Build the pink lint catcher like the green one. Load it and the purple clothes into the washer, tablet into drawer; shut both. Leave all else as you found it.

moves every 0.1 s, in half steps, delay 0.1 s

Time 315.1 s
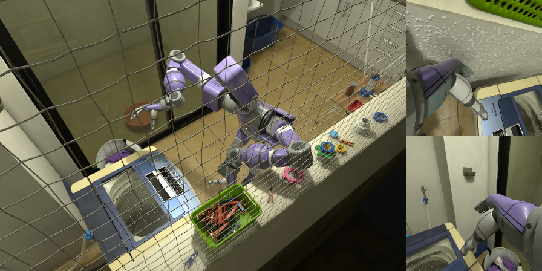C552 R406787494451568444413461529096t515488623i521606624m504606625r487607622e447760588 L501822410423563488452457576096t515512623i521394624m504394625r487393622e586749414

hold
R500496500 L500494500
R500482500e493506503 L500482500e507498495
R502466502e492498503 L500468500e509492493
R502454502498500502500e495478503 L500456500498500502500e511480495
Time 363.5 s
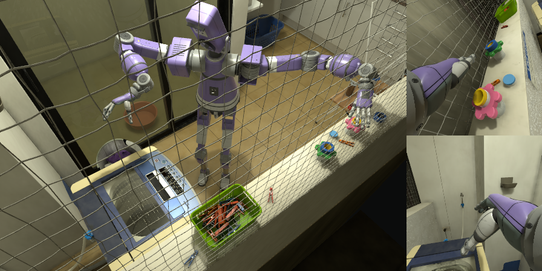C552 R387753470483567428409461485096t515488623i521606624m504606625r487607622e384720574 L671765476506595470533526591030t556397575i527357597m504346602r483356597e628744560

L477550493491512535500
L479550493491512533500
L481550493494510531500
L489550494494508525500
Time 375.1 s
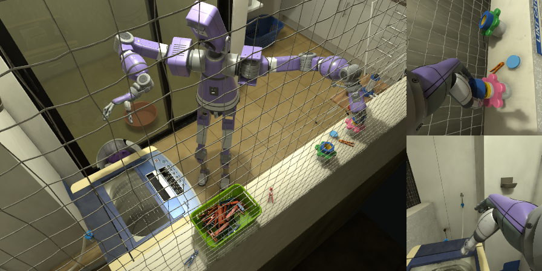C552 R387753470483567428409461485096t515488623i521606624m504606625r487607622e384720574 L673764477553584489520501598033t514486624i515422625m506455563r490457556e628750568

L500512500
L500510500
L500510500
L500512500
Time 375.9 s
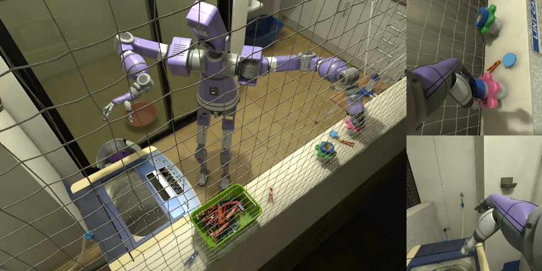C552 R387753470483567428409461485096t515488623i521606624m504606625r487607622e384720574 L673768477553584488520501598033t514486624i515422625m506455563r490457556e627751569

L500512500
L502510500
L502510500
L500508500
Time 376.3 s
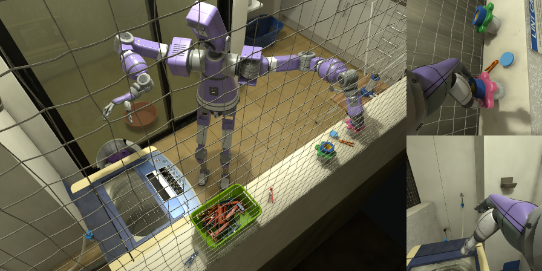C552 R387753470483567428409461485096t515488623i521606624m504606625r487607622e384720574 L673771477553584488520501598033t514487624i515422625m506455563r490457556e627752570

L500506500
hold
Lt503481497
L500500500
hold
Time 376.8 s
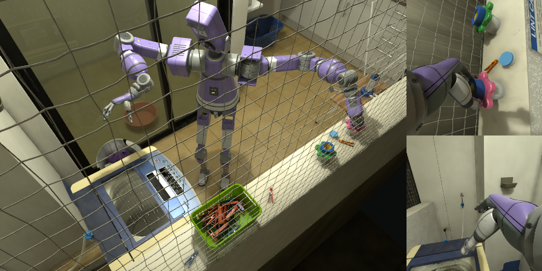C552 R387753470483568428409461485096t515488623i521606624m504606625r487607622e384720574 L673771477553584488520501598033t513487624i515422625m506455563r490457556e627752570

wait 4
Lt502489499i501511499
Lt500498500i500502500
Lt500501500i500499500
Lt500501500i500499500
Lt500502500i500498500
Lt500502500i500498500
Lt501505500i501494500m500501503r500501503
Lt501503500m500501507r500501505
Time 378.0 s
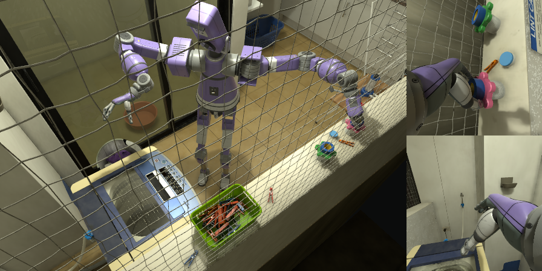C552 R387753470483568428409461485096t515488623i521606624m504606625r487607622e384720574 L673771477553584488520501598037t513490624i514419625m506455563r490457556e627752570

Lm500502507r500501505
Li500499500m500500506r500501506
L500494500m500500505r500501505
L500474500r500501504
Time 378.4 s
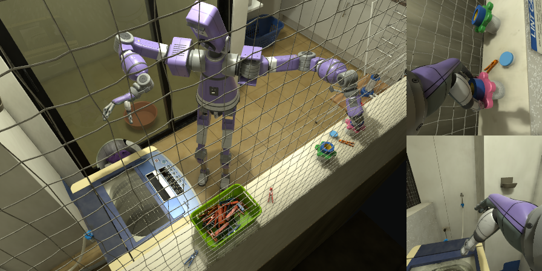C552 R387753470483567428409461485096t515488623i521606624m504606625r487607622e384720574 L673771477553584488520501598042t514493624i515414625m506457570r490459561e627752570

L500460500499502504500
L502460500496506512500
L504466501495508520500m500500501r500500501
L506476501494510525500
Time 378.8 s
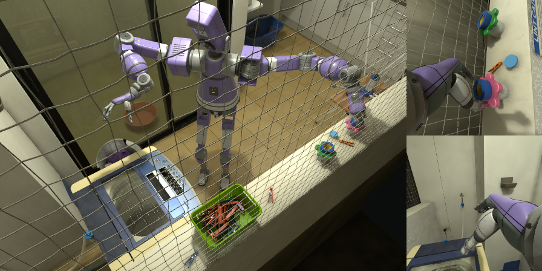C552 R387753470483567428409461485096t515488623i521606624m504606625r487607622e384720574 L673765477550586486522503598042t515493624i515414625m506457573r490460565e627750568

L506482501494512527500
L506486501492512527500
L504488501493510523500
L504490503495508520500
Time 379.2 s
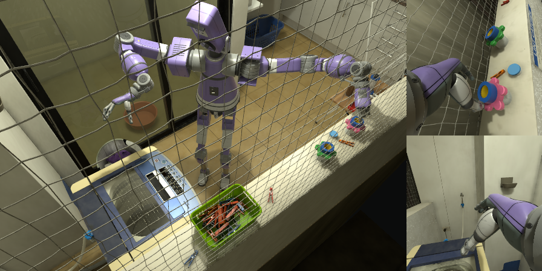C552 R387753470483567428409461485096t515488623i521606624m504606625r487607622e384720574 L674761477531593479528512595042t515493624i515414625m506457574r490460566e628750562

L502494500498506514500
hold
L500498500
hold
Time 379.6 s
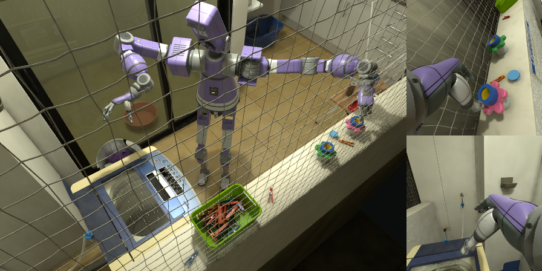C552 R387753470483567428409461485096t515488623i521606624m504606625r487607622e384720574 L674759477520595475531518593042t515493624i515414625m506457574r490460566e628749558

hold
Lt503499500i500498500
Lt521488501i501489499m499500511r500501504
Lt547465492i505466490m498480540r499498524
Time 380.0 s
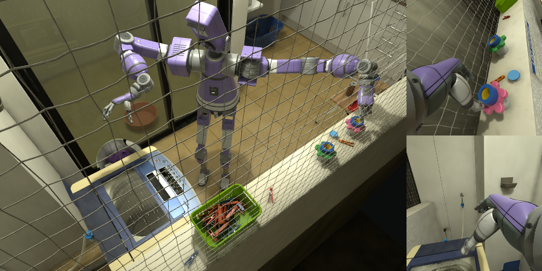C552 R387753470483567428409461485096t515488623i521606624m504606625r487607622e384720574 L674759477521595475531518593042t517492624i515413626m506457575r490460566e628749558

Lt553441475i507457482m497430548r496464551
Lt531428458i509459476m499398518r493411537
Lt498436456i507476482m500416491r494406509
Lt483461473m501459481r497437484
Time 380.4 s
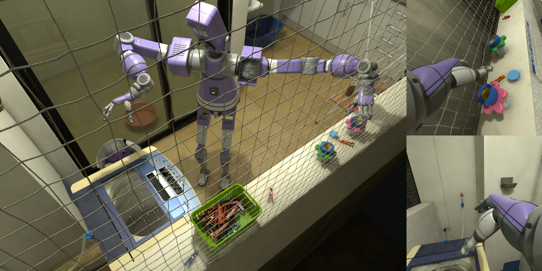C552 R387753470483567428409461485096t515488623i521606624m504606625r487607622e384720574 L674759477521595475531518593041t575425594i523364605m504374621r485400621e628749558

Lt488484488i502495494m500488491r499477486
Lt492494497m500493493r500492493
L498504500497502504500t495496499r499494494
L494514499497506510500r500495495
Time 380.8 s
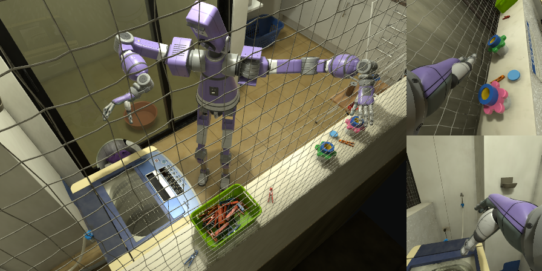C552 R387753470483567428409461485096t515488623i521606624m504606625r487607622e384720574 L674759477520595475531518593030t559398575i526357597m504349604r483359601e628749558

L490524499496508518500t497499501
L484534496495512523500t497499501r500499499
L480540495494516527500t497499500
L478542495494518531500
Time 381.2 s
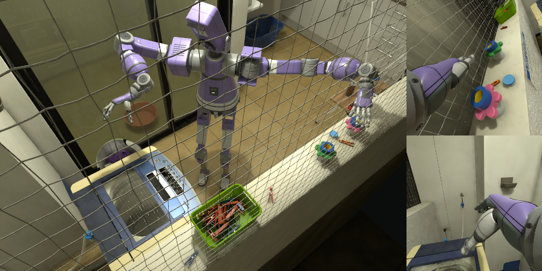C552 R387753470483567428409461485096t515488623i521606624m504606625r487607622e384720574 L670765477505595470535526590029t555396575i527356596m504347602r483355597e628751557

L480542495494518531500t502500499
L480542495494516531500t502501500
L481544493494516529500
L484552496496514528500
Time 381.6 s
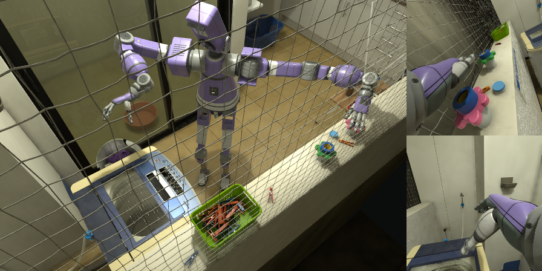C552 R387753470483568428409461485096t515488623i521606624m504606625r487607622e384720574 L665774475480592466538539584029t555396574i527356596m504347602r483355597e628752551

L490552497497512522500
L496540499498506514500
L502524500499502504500
L504518503e494498473
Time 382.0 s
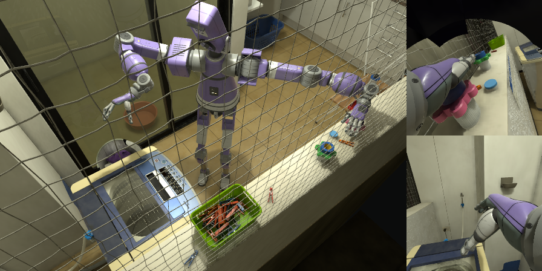C552 R387753470483568428409461485096t515488623i521606624m504606625r487607622e384720574 L663783475465587465538547580030t555396574i527356596m504347602r482355597e627752540

L502516502e496502483
L500518500e499504496
L500520500e498506500
L500520500t499499500e499508496
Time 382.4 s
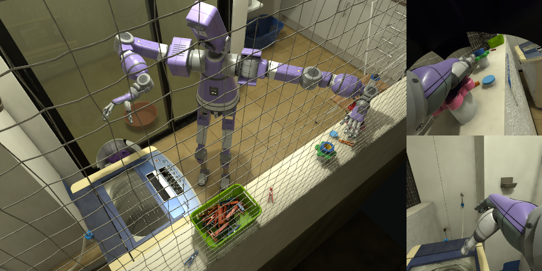C552 R387753470483567428409461485096t515488623i521606624m504606625r487607622e384720574 L663786475466587465539547579030t556396574i527356596m504347602r482355597e626752536

Re498500500 L500526500e498512498
L500532500t499499500e499512504
L500534500t499500500e503512510
Lt501500500e502512512
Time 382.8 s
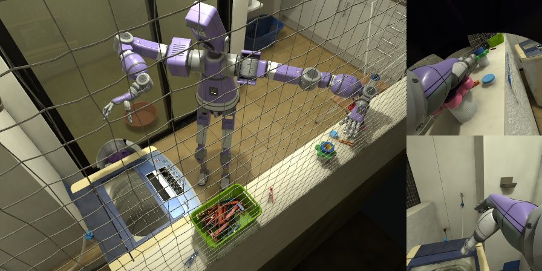C552 R386753471483567428409461485096t515488623i521606624m504606625r487607622e384720574 L663787475468588464540547579030t557397574i527356596m504347602r482355597e625753534

Lt499499500
hold
L498532502
L496532501t497499500e505516525
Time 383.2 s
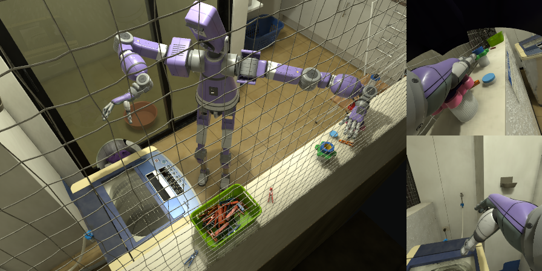C552 R386753471483568428409461485096t515488623i521606624m504606625r487607622e384720574 L664787475469588464540546579030t557397574i527356596m504347602r482355597e625753534

L494526499503498510500t496499500e510518544
L498514500503494508500
L500504500503492505500
L500490498500492502500t497499500
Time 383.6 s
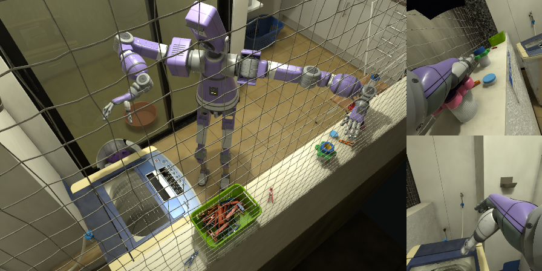C552 R386753470483568428409461485096t515488623i521606624m504606625r487607622e384720574 L664787474469588464538546580029t554396574i527356596m504347602r482355597e626754539

L496470499498490502500t498499500
L490450501496490497500t501500500
L479432505493494491500t503501500
L468422510488500486500t503501500
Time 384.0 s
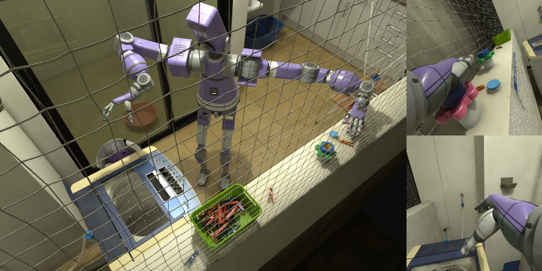C552 R387753470483567428409461485096t515488623i521606624m504606625r487607622e384720574 L663779474474588461533546582028t553395574i527356596m504347602r482355597e628756551

L460416513486504484500e499512550
L460420513488504484500
L466432509490504486500
L477454507493502491500
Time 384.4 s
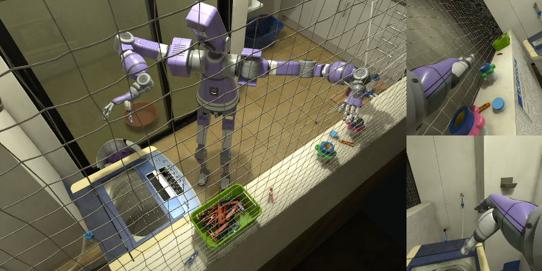C552 R387753470483567428409461485096t515488623i521606624m504606625r487607622e384720574 L655762476484587454540548578029t555396574i527356596m504347602r482355597e628758562

L488478502495502495500
hold
hold
hold
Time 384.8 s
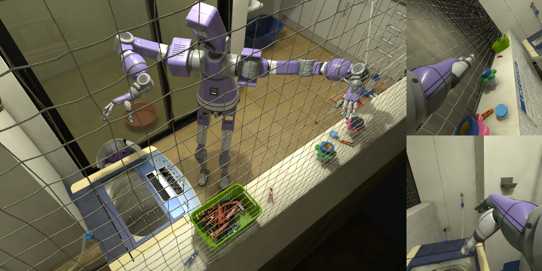C552 R387753470483567428409461485096t515488623i521606624m504606625r487607622e384720574 L653758476486586452543549576029t555396574i527356596m504347602r482355597e627758565

hold
hold
B504498494
B512492481
B522485464
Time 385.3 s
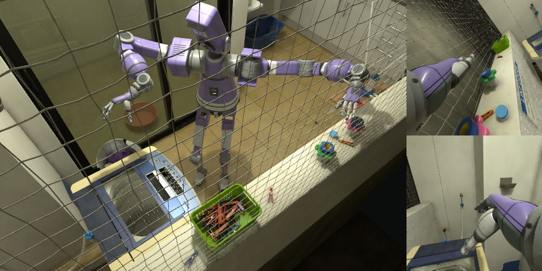C552 R386752471482567428409461486096t515488623i521606624m504606625r487607622e383720574 L652758474485586451544550575029t555396574i527356596m504347602r482355597e627758564

B531478448
L491498493502500498500 B538473438
B541470433
B542470431
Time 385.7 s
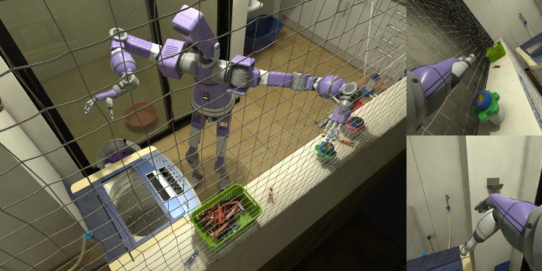C552 R358753479471567432408461501096t515488623i521606624m504606625r487607622e374720581 L622758441478587455555549567029t555396574i527356596m504347602r482355597e614758537

B538472437
B533476444
B525482459
B515490476
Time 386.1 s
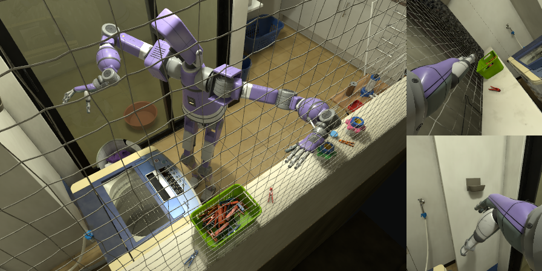C552 R329753494460568438409461517096t515488623i521606624m504606625r487607622e363720593 L581758410471587460567549557029t555396574i527356596m504347602r482355597e590758504

hold
hold
hold
hold
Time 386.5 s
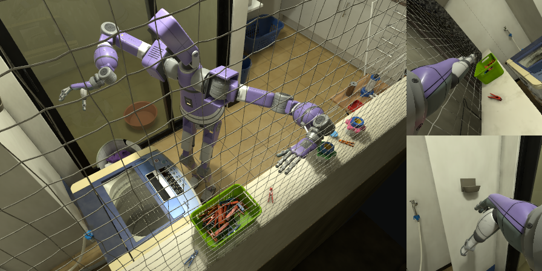C552 R326753498458567439410461519096t515488623i521606624m504606625r487607622e360720596 L576758406469587460568549555029t555396574i527356596m504347602r482355597e584758497

hold
hold
hold
hold
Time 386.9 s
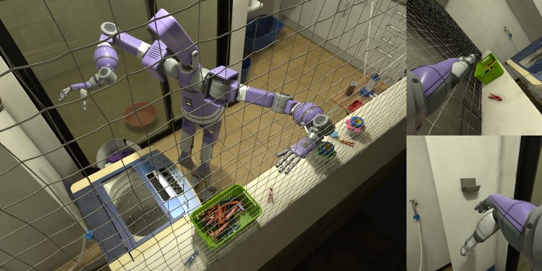C552 R325753497458568439410461519096t515488623i521606624m504606625r487607622e361720596 L575758406469587460568549555029t555396574i527356596m504347602r482355597e584758498

Lt502501501i500501502
Lt516514509i497508509m500515513r500505505
Lt523542526i493520519m499558524r501537522
Lt506571542i490531523m501597499r505584512
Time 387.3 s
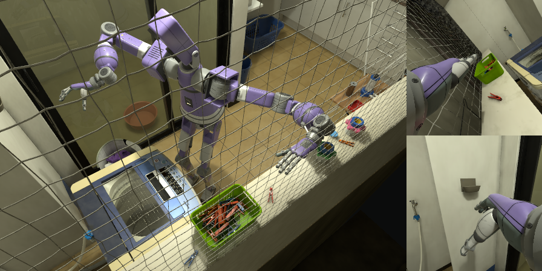C552 R325753497458568439410461519096t515488623i521606624m504606625r487607622e361720596 L575758406469587460568549555030t565403579i525361602m504356611r483359601e584758498

Lt466588542i492530518m502589463r507595470
Lt441576525m502549449r506563450
Lt453549507m501513468
Lt477523497m501501490
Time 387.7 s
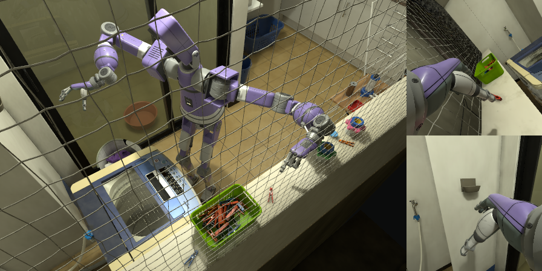C552 R326753497458567439410461519096t515488623i521606624m504606625r487607622e361720596 L576758406469587460568549555058t532498626i516394623m506456580r490459576e584758498

Lt490509497m500500497r500500494
Lm500500499
Ri498500500m500487500r500495501
Ri496500500m500461491r500472499
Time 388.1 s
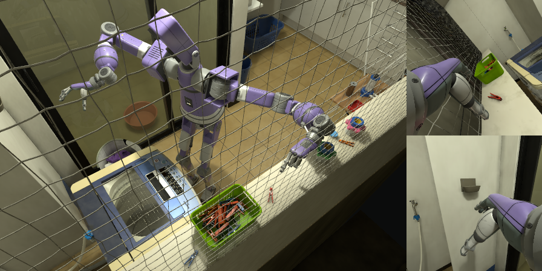C552 R326753497458567439410461519096t515488623i521606624m504606625r487607622e361720595 L576758406469587460568549555072t516512623i515394624m506456574r490460567e584758498

Ri495500500m501444468r501440477
Rm502454454r502442452
Ri498500500m502477460r505468452
Rr502492468
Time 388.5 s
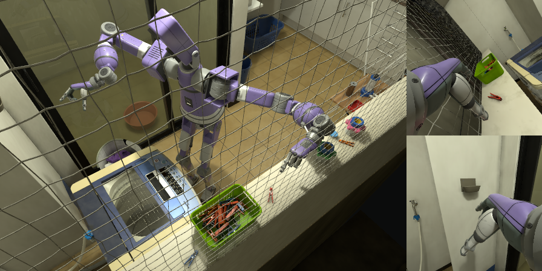C552 R326753497458567439410461519072t515488623i516604624m505546587r490542587e361720595 L576758406469587460568549555072t515513623i515394624m506456574r490460566e584758498

hold
Rm500500498r500500494
hold
Rr500500499
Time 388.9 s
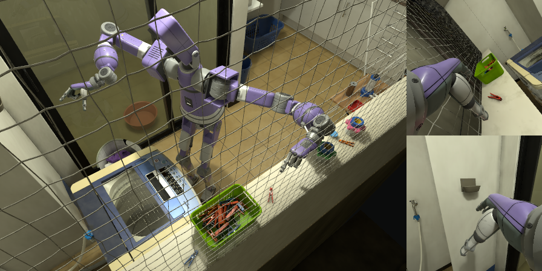C552 R326753497458567439410461519072t515488623i515606624m506543574r490540566e361720595 L576758406469587460568549555072t515513623i515394624m506456574r490460566e584758498

R500508502498498500500t500504501i500496501 L492504503t500490502i500504502
R501528504492494499500t500510501i500491501 L473516508t500484502i500510502
R505554509486488498500t500511501i500488501 L449530515500500498500t500484499i500511501
R506576515480484497500t500513500i500487500 L428542522t500488493i500513496
R508592517476480497500t500512500i500487500 L412552526500500498500t500489486i500511491
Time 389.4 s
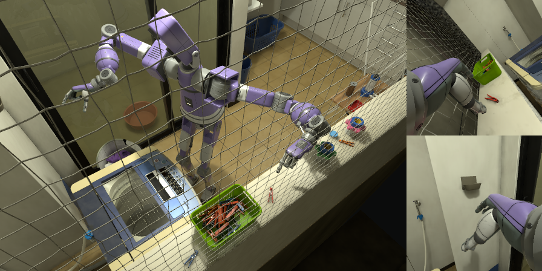C552 R326758498461565434409463517058t515497624i516596625m506543574r490540566e359726599 L570761407470587461568548555053t515498624i515404626m506456574r490460566e585760502

R512600516474478496500t500513500i500487500 L407556529500500498500t500490485i500512485
R519596511476478499500t500506500i500494500 L409554528502500498500t500495491i501511486
R529594506481478503500t501525497i501476497m500500498r500500498 L407556527502500498500t500495494i500504492
R542584500487480508500t500502500i500498500m500500501r500501500e523572523 L410554526502502498500i500503497
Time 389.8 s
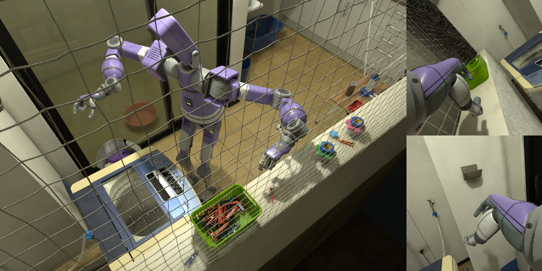C552 R329778501474553419406467509037t515511624i516581625m506543574r490540566e361752611 L551773413472588461569547556031t516485609i516421611m506456574r490460566e585765512

R557578494492480513500t499499500m500500501r500500501e531596521 L408554523503502496500t500499500i499500500r500500499
R569566483497480518500t499492501i499510501m500500501r500500501e538612514 L408554523505502495500t500499500i500500499
R578556479503480523500 L406556523505502495500i500501500
R582542475507482525500 L406556521505502495500e503478480
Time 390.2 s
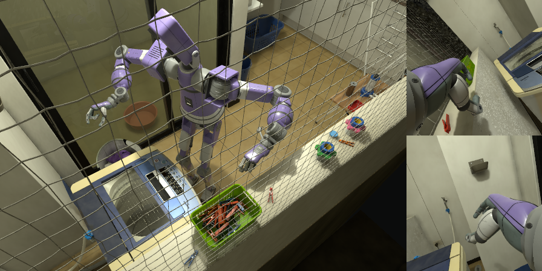C552 R341795500482546413408460498031t515515624i515578625m506543575r490540566e367772615 L532784418474590464571543556028t516483607i516423608m506456574r490460566e586763516

R586540476509484525500 L406556519507502493500
R584538476509486525500 L409554515509502493500r500500501
R586542476508484527500e536562487 L405556517511504491500e490476426
R584540476508484527500e533554484 L405556515512504490500e481496417
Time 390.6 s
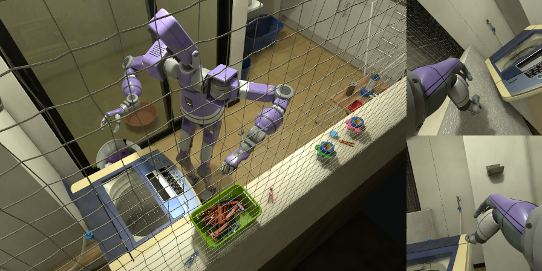C552 R359803495483547413419444485032t515514624i515579625m506543574r490540566e375789613 L512796422478592469573537557027t516482607i516424608m506456574r490460566e586757508

R582540475509484525500e534550485 L408554511512502490500
R582540475509484525500e535548483 L408554511512502490500
R584540476509484525500e535544483 L406554511512504490500
R586542476509484525500e535544481 L406558511514504488500
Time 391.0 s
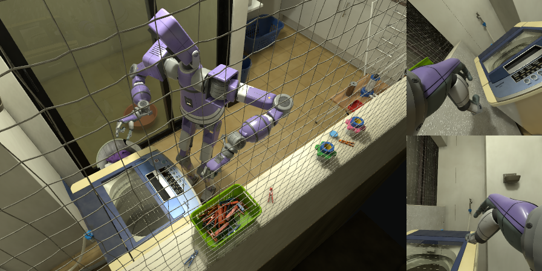C552 R377812490483549414434430474032t515514624i515579625m506543574r490540566e383800610 L492808425485596477577526558026t516482607i516424608m506456574r490460566e581756488

R582538475509484525500e533538480 L410554509514502488500
R586542476509484525500e533536478 L406556511514504488500
R584540476509484525500 L406556511514504490500e395486400
R587542474509484525500 L403558513514504488500
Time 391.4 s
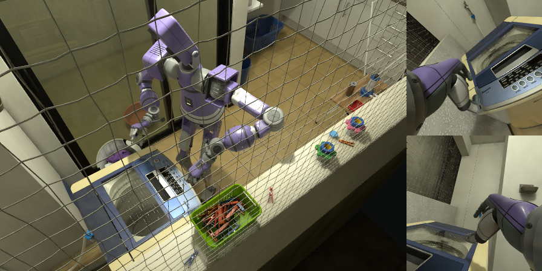C552 R395820485482550415452421463032t515514624i515579625m506543574r490540566e391809606 L473820427493599488581513558026t516482607i516424608m506456574r490460566e565751463

R585540474509484525500 L403558513514504488500
R586540476509484525500 L404556511512504488500
R580538477509484525500 L408554511512504490500
R574536480509486523500 L413550512511504491500e386512464
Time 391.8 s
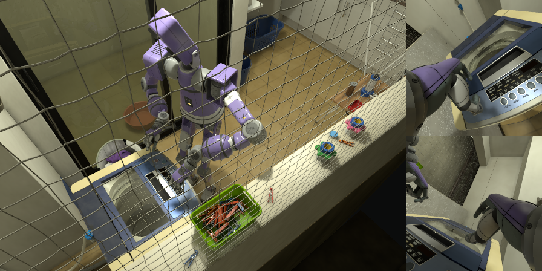C552 R413829480482552416472416454032t515514624i515579625m506543574r490540566e398816600 L453833429502600498583500556026t516482607i516424608m506456574r490460566e541752446

R555526484506488517500 L434540509509502493500
R538518489505492511500 L455526506507502495500
R519508495 L477512503
hold
